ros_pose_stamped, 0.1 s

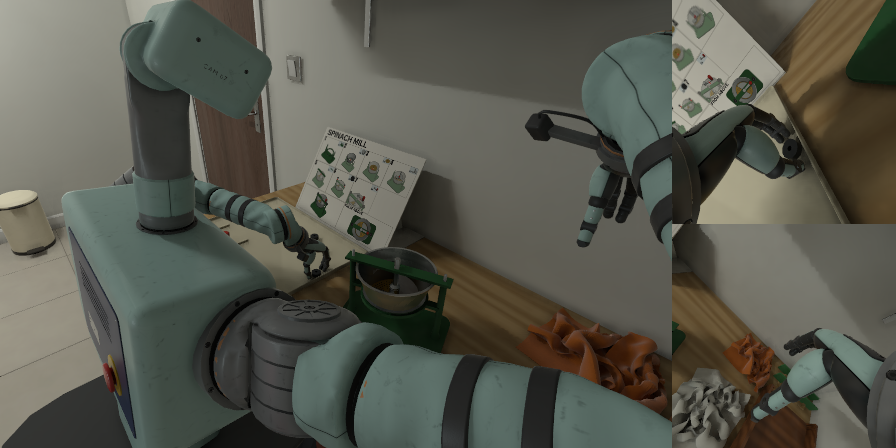R 441 -346 397, 0 0 -100, 100 0 0, 81, tips 13 -10 103, 18 89 104, 3 89 105. L 432 209 18, 0 0 -100, -100 -8 0, 36, tips 13 -15 105, 17 -64 105, 4 -64 105. Base. Camera -69 -441 629, 57 65 -50, 75 -66 0
right_pose: {position: {x: 0.4415, y: -0.3461, z: 0.3968}, orientation: {x: -0.707, y: -0.707, z: 0.001, w: 0.001}}
right_gripper: {position: 0.0806}
right_thumb: {thumb_x: 0.0126, thumb_y: -0.0103, thumb_z: 0.1033}
right_index: {index_x: 0.0178, index_y: 0.0890, index_z: 0.1043}
right_middle: {middle_x: 0.0034, middle_y: 0.0895, middle_z: 0.1053}
left_pose: {position: {x: 0.4319, y: 0.2089, z: 0.0183}, orientation: {x: -0.734, y: 0.679, z: 0.001, w: 0.001}}
left_gripper: {position: 0.0365}
left_thumb: {thumb_x: 0.0125, thumb_y: -0.0146, thumb_z: 0.1045}
left_index: {index_x: 0.0174, index_y: -0.0636, index_z: 0.1055}
left_middle: {middle_x: 0.0035, middle_y: -0.0638, middle_z: 0.1051}
base: {forward: 0.0000, left: 0.0000, turn_left: 0.000}

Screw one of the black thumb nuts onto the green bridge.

right_pose: {position: {x: 0.4413, y: -0.3462, z: 0.3969}, orientation: {x: -0.707, y: -0.707, z: 0.001, w: 0.001}}
left_pose: {position: {x: 0.4319, y: 0.2089, z: 0.0184}, orientation: {x: -0.734, y: 0.679, z: 0.001, w: 0.001}}
left_gripper: {position: 0.0260}
left_thumb: {thumb_x: 0.0125, thumb_y: -0.0196, thumb_z: 0.1045}
left_index: {index_x: 0.0174, index_y: -0.0577, index_z: 0.1055}
left_middle: {middle_x: 0.0035, middle_y: -0.0588, middle_z: 0.1051}
base: {forward: 0.0000, left: -0.0001, turn_left: 0.000}
